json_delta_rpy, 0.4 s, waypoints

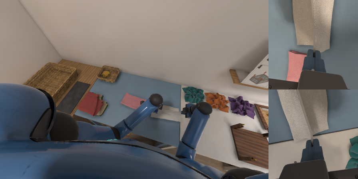R 458 -278 888, 24 9 -97, 97 6 24, 2. L 425 -59 907, 22 -12 -97, -97 7 -23, 3. Base. Camera 99 19 1610, 54 15 -83, 27 -96 0

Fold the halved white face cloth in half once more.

{"right": {"position": {"x": -27.1, "y": -6.2, "z": 22.2}, "rotation": {"roll": 0.6, "pitch": -7.2, "yaw": 0.0}, "grip": 0.00}, "left": {"position": {"x": -18.5, "y": -3.5, "z": 9.8}, "rotation": {"roll": -0.3, "pitch": -4.5, "yaw": 0.0}, "grip": 0.05}, "base": {"forward": 0.0, "left": -0.2, "turn_left": 0.0}}
